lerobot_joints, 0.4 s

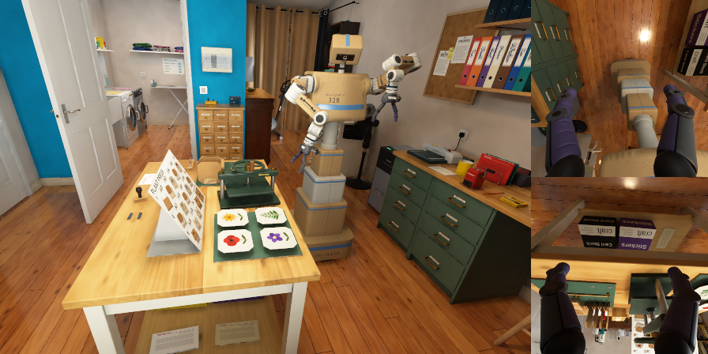R joints 88 28 -121 80 -76 -10 145, 408 -391 912, -1 -38 -93, 100 -1 -1, 126, tips 0 -81 142, 0 80 143. L joints 124 10 -104 90 -83 33 -102, 390 128 1183, 0 0 -100, 0 -100 0, 126, tips 0 75 146, 0 -74 147. Torso joints 617. Base. Camera 1703 -872 1464, -89 21 -41, 21 98 5
{"right_j1.pos": 87.6, "right_j2.pos": 27.9, "right_j3.pos": -121.5, "right_j4.pos": 79.8, "right_j5.pos": -75.6, "right_j6.pos": -9.6, "right_j7.pos": 145.3, "right_grip.pos": 100, "right_thumb_x.pos": 0.0, "right_thumb_y.pos": -81.4, "right_thumb_z.pos": 142.1, "right_index_x.pos": 0.0, "right_index_y.pos": 80.3, "right_index_z.pos": 142.5, "left_j1.pos": 123.7, "left_j2.pos": 10.1, "left_j3.pos": -104.1, "left_j4.pos": 89.8, "left_j5.pos": -82.6, "left_j6.pos": 32.8, "left_j7.pos": -102.2, "left_grip.pos": 100, "left_thumb_x.pos": 0.0, "left_thumb_y.pos": 74.6, "left_thumb_z.pos": 146.0, "left_index_x.pos": 0.0, "left_index_y.pos": -74.1, "left_index_z.pos": 146.5, "t1.pos": 617.3, "forward.pos": 0.0, "left.pos": 0.0, "turn_left.pos": 0.0}

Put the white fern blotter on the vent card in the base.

{"right_j1.pos": 87.7, "right_j2.pos": 28.0, "right_j3.pos": -121.5, "right_j4.pos": 80.0, "right_j5.pos": -75.6, "right_j6.pos": -9.7, "right_j7.pos": 145.4, "right_grip.pos": 100, "right_thumb_x.pos": 0.0, "right_thumb_y.pos": -81.6, "right_thumb_z.pos": 142.4, "right_index_x.pos": 0.0, "right_index_y.pos": 80.4, "right_index_z.pos": 142.5, "left_j1.pos": 123.7, "left_j2.pos": 10.1, "left_j3.pos": -104.1, "left_j4.pos": 90.0, "left_j5.pos": -82.6, "left_j6.pos": 32.7, "left_j7.pos": -102.1, "left_grip.pos": 100, "left_thumb_x.pos": 0.0, "left_thumb_y.pos": 74.6, "left_thumb_z.pos": 146.0, "left_index_x.pos": 0.0, "left_index_y.pos": -74.1, "left_index_z.pos": 146.5, "t1.pos": 617.3, "forward.pos": 78.1, "left.pos": 3.0, "turn_left.pos": -0.2}
